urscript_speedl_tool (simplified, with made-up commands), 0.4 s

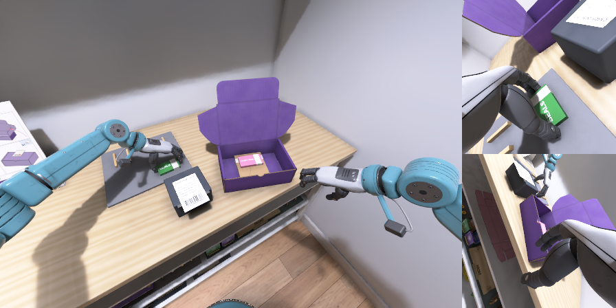R 246 423 268, 0 96 27, -84 -14 52, 60, tips 15 9 125, 21 84 126, 4 84 126. L -241 503 430, 2 100 1, -86 2 -51, 78, tips 15 2 124, 21 -90 125, 4 -90 125. Base. Head 0 46. Camera 1326, 0 72 70, 100 0 0

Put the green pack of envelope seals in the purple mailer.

right: speedl(in_tool([0.000, 0.000, 0.000, 0.00, 0.00, 0.00]), a=5)
right: rq_move(96)
right: set_thumb([0.000, 0.000, 0.000])
right: set_index([0.000, 0.000, 0.000])
right: set_middle([0.000, 0.000, 0.000])
left: speedl(in_tool([0.006, -0.010, -0.092, -0.01, 0.00, 0.02]), a=5)
left: rq_move(93)
left: set_thumb([0.000, 0.000, 0.000])
left: set_index([0.000, 0.000, 0.000])
left: set_middle([0.000, 0.000, 0.000])
set_base([0.000, 0.000, 0.000])
set_head([0.00, 0.00])
